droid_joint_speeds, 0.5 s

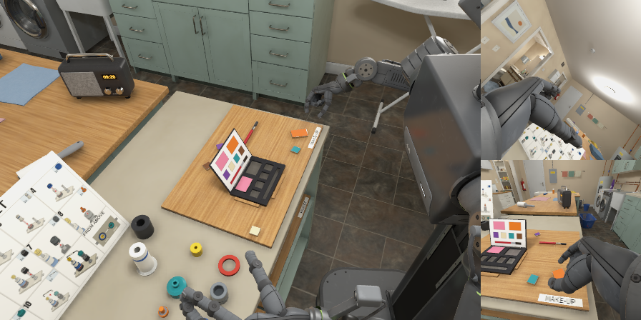R joints -52 23 50 130 76 -50 21, 287 -402 123, 35 55 -76, 85 -53 0, 20, tips 13 17 104, 13 62 105, 5 37 62, -8 34 56, -18 33 50. L joints 3 31 29 138 49 -42 80, 470 307 451, 69 -72 10, -67 -68 -29, 81, tips 13 10 103, 18 -89 104, 3 -89 105, -11 -90 102, -24 -88 86. Torso joints 805. Base. Camera 403 485 862, 11 -67 -73, -99 -8 -7

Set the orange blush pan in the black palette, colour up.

[0.07, -0.12, -0.09, 0.01, -0.32, 0.07, 0.22, 0.63, 0.000, -0.016, 0.000, 0.000, 0.016, 0.000, 0.000, 0.000, 0.000, 0.000, 0.000, 0.000, 0.000, 0.000, 0.000, 0.00, 0.00, 0.00, 0.00, 0.00, 0.00, 0.00, 0.00, 0.000, 0.000, 0.000, 0.000, 0.000, 0.000, 0.000, 0.000, 0.000, 0.000, 0.000, 0.000, 0.000, 0.000, 0.000, 0.000, 0.000, 0.000, 0.000]
